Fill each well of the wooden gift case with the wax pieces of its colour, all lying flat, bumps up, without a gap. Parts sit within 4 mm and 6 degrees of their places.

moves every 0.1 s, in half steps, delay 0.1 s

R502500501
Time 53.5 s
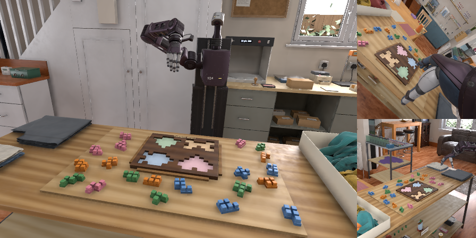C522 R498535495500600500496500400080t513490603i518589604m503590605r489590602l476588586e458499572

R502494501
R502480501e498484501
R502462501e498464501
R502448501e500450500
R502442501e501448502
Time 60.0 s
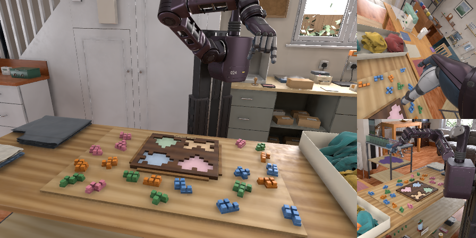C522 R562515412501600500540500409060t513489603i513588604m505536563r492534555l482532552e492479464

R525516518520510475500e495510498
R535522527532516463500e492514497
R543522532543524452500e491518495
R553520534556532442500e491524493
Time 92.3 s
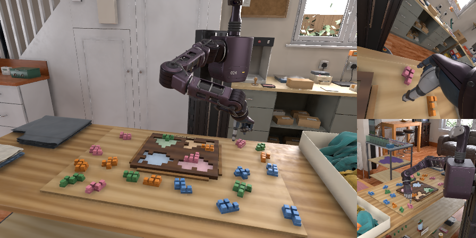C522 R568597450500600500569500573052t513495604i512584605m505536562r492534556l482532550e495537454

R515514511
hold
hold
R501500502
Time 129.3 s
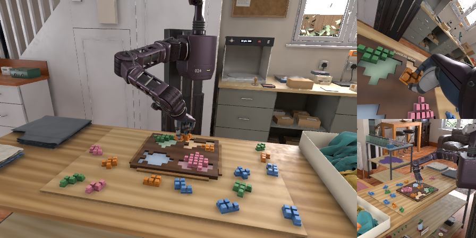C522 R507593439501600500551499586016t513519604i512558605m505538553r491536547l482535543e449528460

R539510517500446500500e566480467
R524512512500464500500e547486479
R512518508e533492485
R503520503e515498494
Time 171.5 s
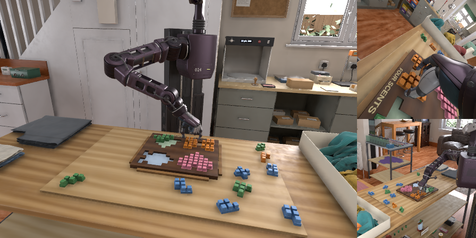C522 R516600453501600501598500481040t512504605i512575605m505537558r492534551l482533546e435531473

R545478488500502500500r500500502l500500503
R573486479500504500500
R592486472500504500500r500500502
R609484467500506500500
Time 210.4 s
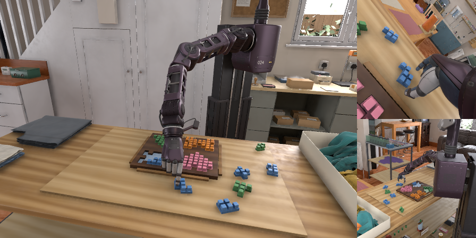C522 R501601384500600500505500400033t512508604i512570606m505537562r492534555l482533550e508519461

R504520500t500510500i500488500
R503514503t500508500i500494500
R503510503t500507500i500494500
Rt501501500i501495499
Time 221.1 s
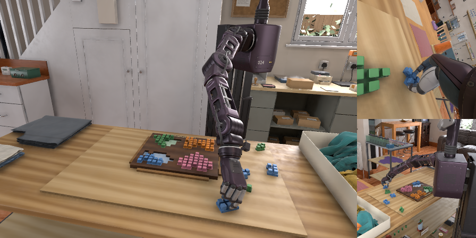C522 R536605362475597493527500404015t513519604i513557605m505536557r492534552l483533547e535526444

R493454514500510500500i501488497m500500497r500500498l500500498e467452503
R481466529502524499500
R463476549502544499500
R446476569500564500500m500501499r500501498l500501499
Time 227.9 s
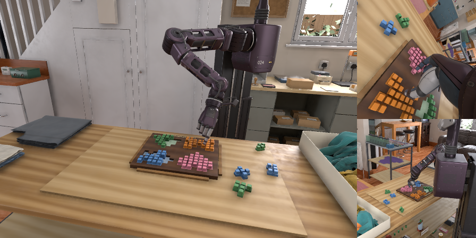C522 R531591434484596522479518404039t513504604i513574606m505537562r492533555l482533550e496506477

R612502533502392488500l501499500
R609506532499394487500
R609508532501394487500
R608512533500394485500
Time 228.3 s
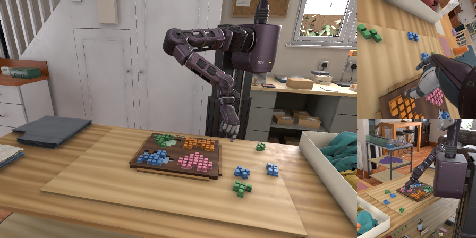C522 R553591440480598509548518414039t513504604i513574606m505537562r492533555l482533550e497507475

R609516532502392484500e535516443
R609522530503394481500
R605522527505396481500
R595524523506406483500e572514420
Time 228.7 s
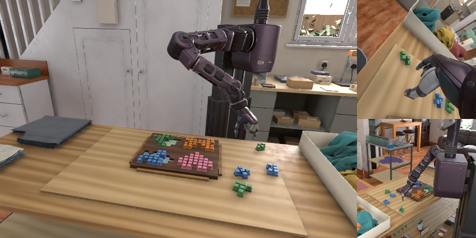C522 R573594446488599498593511466039t513504604i513574606m505537562r492533555l482532550e503510465

R579522516506424487500e569520434
R562520514506444489500e558522451
R544516513506458493500
R524512507503476497500
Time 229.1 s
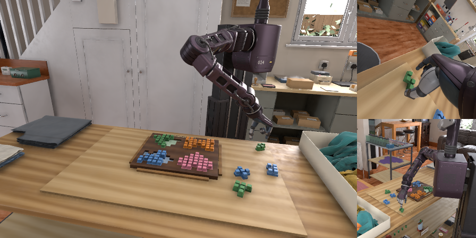C522 R589598450498600499598502519039t513504604i513574606m505537562r492533555l482532550e516513452

R510508504
hold
hold
hold
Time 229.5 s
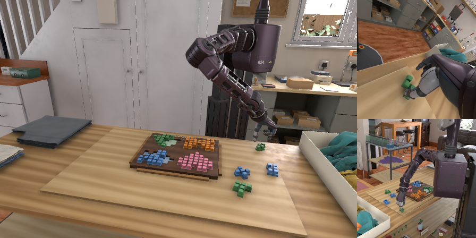C522 R592600450500600500596500529039t513504604i513574606m505537562r492533555l482532550e520515449

R501510502t500507501i500495500
R500518500500502500500t500513501i500489500
R500524500t500512500
R500522500t500509500i500489500
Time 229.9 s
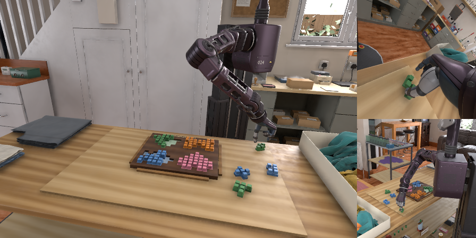C522 R592602450500600500596500529031t513509605i513570606m505537562r492533555l482532550e520516449

R501516502t500508500i500494500
R503510501t500507500i500494500
Rt500504500i500495500
R501502502t500502499i500495499
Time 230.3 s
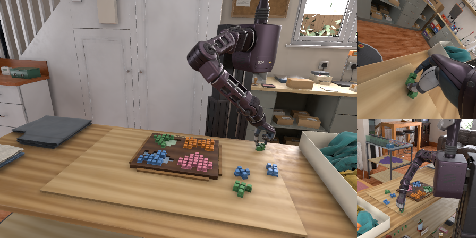C522 R592605450500600500596500528017t513519605i513560606m505537562r492533555l482532550e521518449

Rt500507498i500491498m500500498r500501498l500501499
Rt501512496i501487496m500500497r500500497l500500498
Rt501512497l501500498
Rt501513497i502487497m500500497r500500498l501500498
Rr500500498l501500498
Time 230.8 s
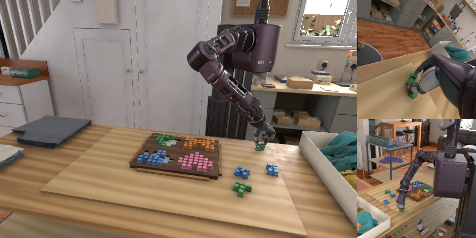C522 R591606450500600500596500528015t513519604i512558605m506537559r492533553l483533548e521518449

Rm500500497r500500498l500500498
hold
Rm500500497r500500498l500500498
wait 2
R501494502m500501498r500501498l500501499
R501484502
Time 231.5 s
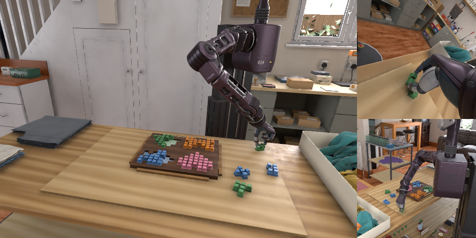C522 R591605450500600500596500528015t513519604i513558605m506537555r492533550l482533545e521518449

R503466501
R499454503500502500500
R482460503499512503500r500501499l500501499
R460474501498526507500
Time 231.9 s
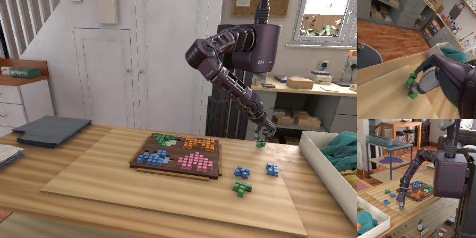C522 R591600450500600500596500528016t513519604i513558605m506538553r492534548l482534544e519515450

R431480499499542513500
R411478499498554518500
R393476497501566519500r499501499
R385474496503572518500
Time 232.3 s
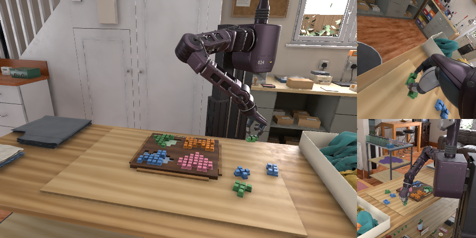C522 R579595450492600500600508504016t513519604i513558605m506538553r492535547l482535543e508511460

R379476494504574516500
R377478495505574513500
R377482495504574509500
R377486495502574506500
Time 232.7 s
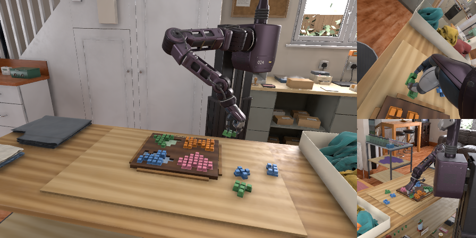C522 R556591449484598508589518457016t513519604i513558605m506538553r491536547l482535543e494506480

R377490493501574502500e473482601
R377496493497572499500e482490595
R375502494492574497500e487498593
R376508496490574496500
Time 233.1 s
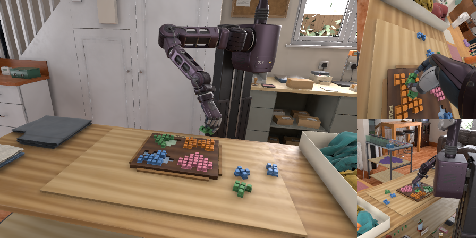C522 R532589448489598516558519420016t513519604i513558605m506538553r491536547l482535543e489502500

R376512496485574495500
R378518497482572498500e505544582
R392522498481564501500e510566580
R413522498483554500500
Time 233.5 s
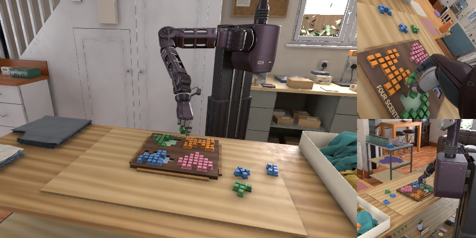C522 R507591447499600510513510401016t513520604i513558605m506538553r491536547l482535543e488505516

R437520499487540501500
R456518498492528501500
R478520498
R493520498499506503500
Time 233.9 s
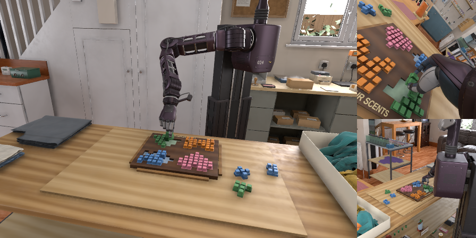C522 R493595447501600501484501401016t513520604i513558605m506538553r491536547l482535543e490516526

R502516499
R504510499499500503500
hold
hold
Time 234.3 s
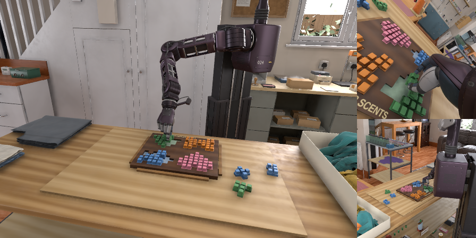C522 R492598446500600500481500402016t513520604i513558605m506538553r491536547l482535543e491519526

R502498499
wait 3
Rt500513497
R504498499
R505498496
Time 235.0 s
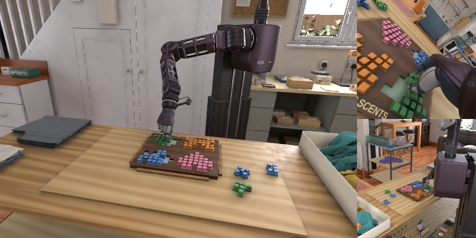C522 R492598446500600500481500402016t512520604i513558605m506538553r491536547l482535543e491520526

hold
R504500499
hold
hold
R502506499500502500500
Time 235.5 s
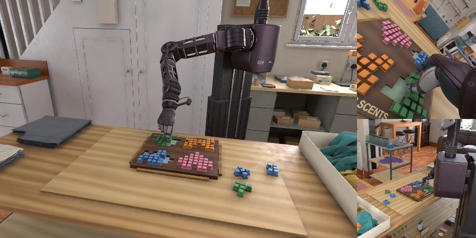C522 R492598446500600500481500402016t512520604i513558605m506538553r491536547l482535543e491520526

R502512499497504499500
R502516499497504499500
R502514499
R502512499
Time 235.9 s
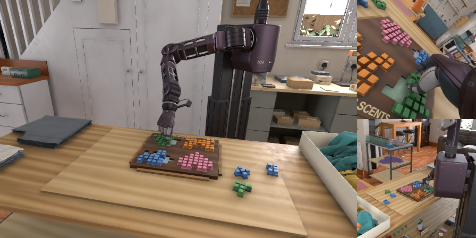C522 R492601446501600499479499402016t512520604i513558605m506538553r491536547l482535543e492522527

R502510499
R504512499
R504512499
R502510499
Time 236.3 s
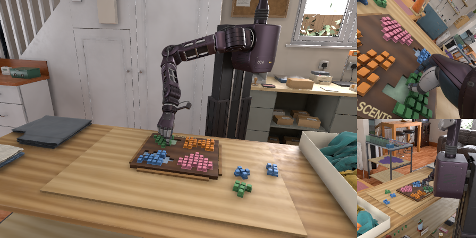C522 R492603446501600499479499402016t512520604i513558605m506538553r491536547l482535543e492524526

hold
R502502499
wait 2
R502500499t501509498i501490497
Rt500503499i500497499
R502498499t500499500i500501500
Rt500497500i500503500
R502490499t500495500i500505500
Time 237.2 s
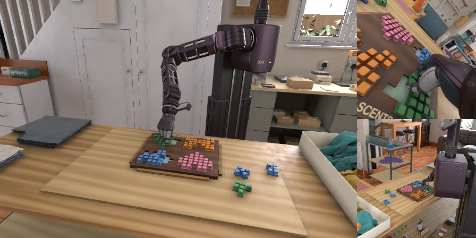C522 R492604446501600499479499402017t512519604i512559605m506538553r491536547l482535543e492525526

R502482499t501483500i501518500m500499504r500500503l500500501
R502468499t500478500i500523500m500498506r500499503l500498505
R505462496m500498506r500498506l500499503
R517466483504502500500t500490500i500508499m500500505r500500504
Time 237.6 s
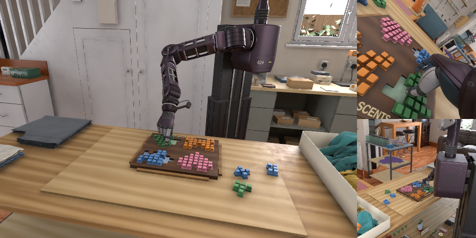C522 R492601446500600499479499402039t512504605i513575606m506537556r491535549l481534544e492522526

R534478465510504498500t501497500m500500504r500500503l501499503
R552484441516506496500r500500503e492508430
R566484422519508494500r500500502
R576482410520510496500
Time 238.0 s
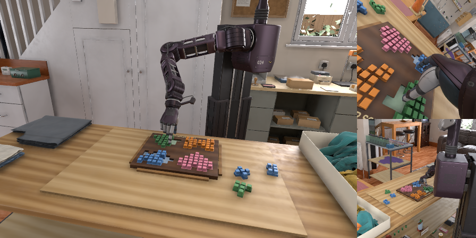C522 R497596440502600504477504403052t512495605i513583605m506536562r491534553l482533548e490521520

R581480406518510497500r500500501l500500501e503464350
R584480402516510496500e515432333
R584484402512512497500e535420327
R585492404506512498500
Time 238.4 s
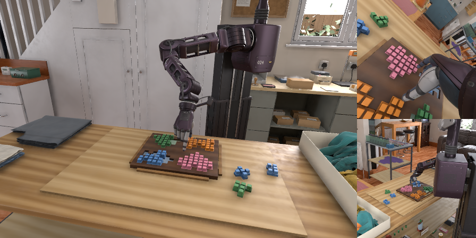C522 R512592423505599516471517406052t513495605i513583605m506536562r491534555l482532550e491515493

R586494403500510500500
R587500405494510502500
R590508406491510504500
R589516409485510506500
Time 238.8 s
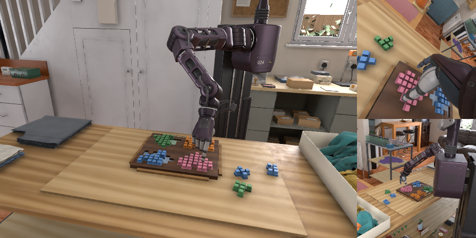C522 R528592404507598517464519409052t513495605i513583605m506536562r491534555l482532550e504504464

R587522410481510507500
R577526422481510507500e564568455
R565526436483508507500
R540524454488506507500
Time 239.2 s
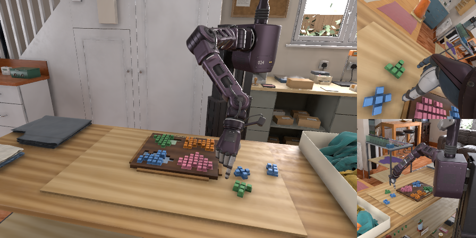C522 R545596386504600507458508410052t513495605i513583605m506536562r491534555l482532550e521507447

R531516464490504506500
R517510483
R507508495
hold
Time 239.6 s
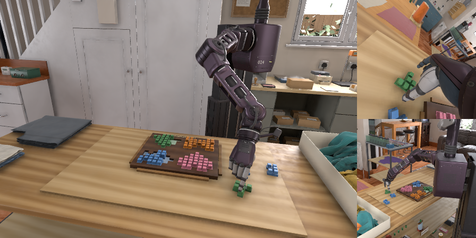C522 R551600379500600501454501411052t513495605i513583605m506536562r491534555l482532550e529515444

hold
hold
hold
hold
hold
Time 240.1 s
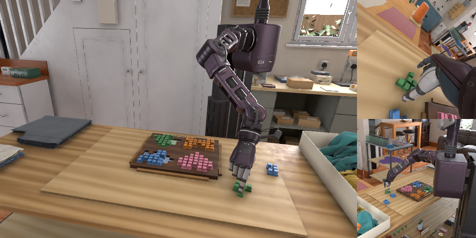C522 R551600379500600501454501411052t513495605i513583605m506536562r491534555l482532550e529516444

hold
R499496503
hold
R500498504
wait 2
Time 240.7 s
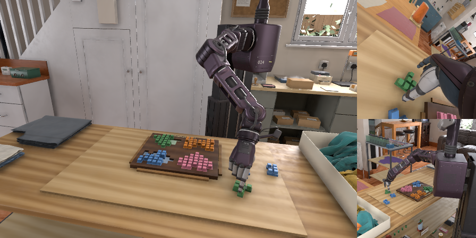C522 R550600379500600501454501411052t513495605i513583605m506536562r491534555l482532550e529515444

R500508500t500506500i500493500
R500516500497500499500t500512500i500487500
R500522500i500487500
R501520502t500510500i500488500
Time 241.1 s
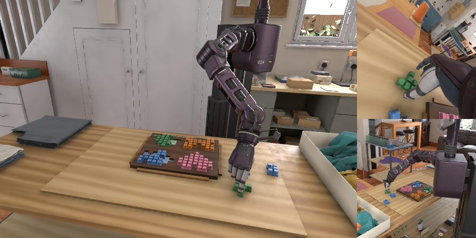C522 R550602379500600500454500411040t513503605i513574605m506536562r491534555l482532550e529516444

R503516501t500509500i500495500
R503510501t500503500i500499500
Rt500499500i500498500
Rt501503500i501492500m500500499r500500499l501501499
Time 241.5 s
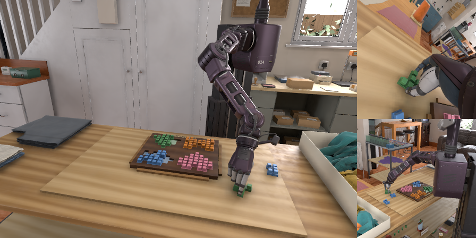C522 R550605379501600500454500411031t512509605i513568605m506536562r491534555l482532550e531519444

Rt501509499i501488499m500500497r500500497l501500498
Rt501512499i501488499
Rt501513499i501487498m500500497l501500498
R501494502t500513499m500500497r500500498l501500498
R501488502r500500498
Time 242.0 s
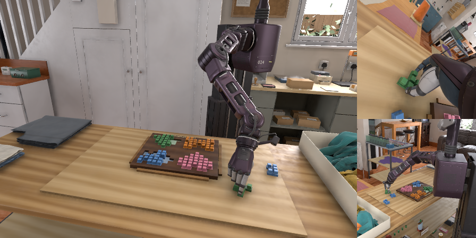C522 R550605379501600500454500411029t513509605i513566605m506536559r491534553l483533547e531519444

R501474502m500500497r500500498l500500498
R501458502
R494454513500498500500t501513499m500500497r500500498l500500498
R481464529
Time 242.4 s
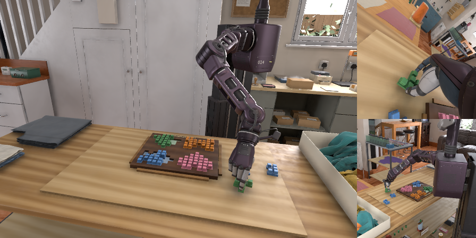C522 R550600379501600500454500411029t512509605i513565605m506536555r492534551l482533545e529516444

R465476553501494502500e443476531
R451480571500492500500m500501499r500501498l500501499e427474548
R438478589500490500500e411474570
R430474601500490500500
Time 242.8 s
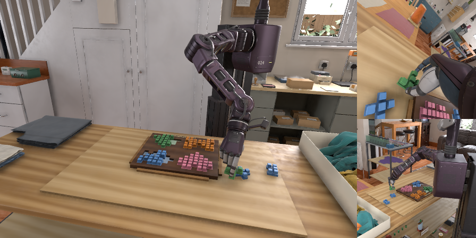C522 R543595389500600500458500409030t513509605i513565605m506537553r492534549l482533544e519512450

R428476606500488500500
R428478606502488499500
R428482606502488499500
R427486604502488499500
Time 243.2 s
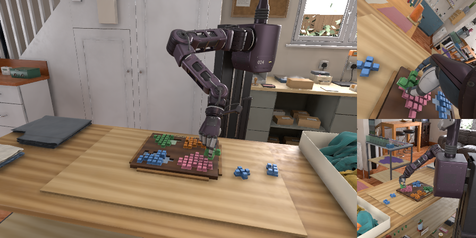C522 R528591409500600500465500406030t513509605i513565605m506537553r492535548l482534544e501508469

R426494607500488500500e451486625
R426500607500488500500e460486626
R428506606500488500500e473484621
R425512605502488499500e482480612
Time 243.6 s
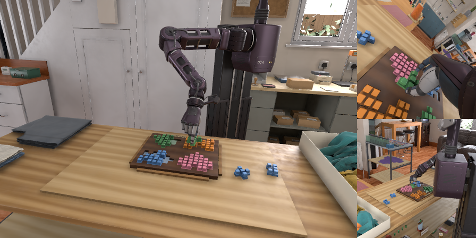C522 R514590429500600499473499404030t513509605i513565605m506537553r492535548l482534544e490504492

R431516596500490500500e492482594
R443520583500492500500e498492576
R456520567501494502500e501500558
R469518547503494501500
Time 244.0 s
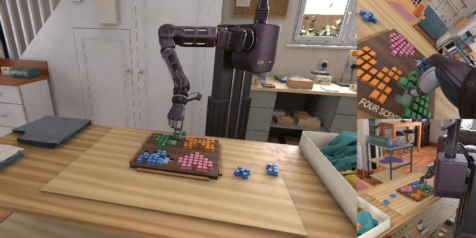C522 R501593447500600499479499402030t513509605i513565605m506537553r492535548l482534544e488501512

R482518526
R492522512
R501520502
R502512499
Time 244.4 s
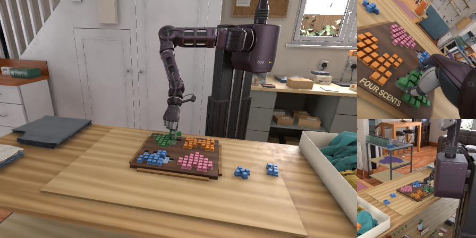C522 R497597452500600500481500402030t513509605i513565605m506537553r492535548l482534544e488503517

R502506499
hold
hold
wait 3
R505500496
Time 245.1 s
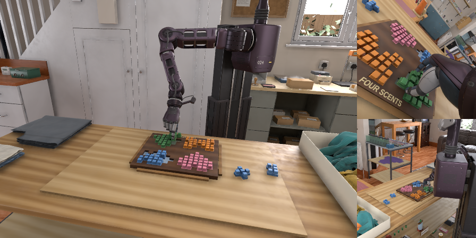C522 R497598452500600500481500402030t513509605i513565605m506537553r492535548l482534544e488504517

Rt502513499m500501499r500501499l500501499
hold
hold
R501504497
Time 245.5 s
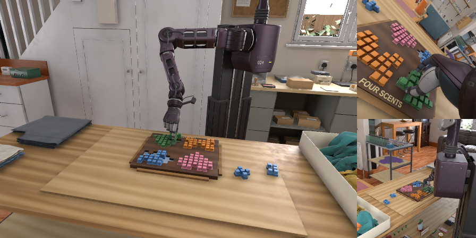C522 R498599452500600500481500402030t514509605i513565605m506538552r492536547l482535543e488504517

R501510497499502498500
R503514497
R501514497
R502512499
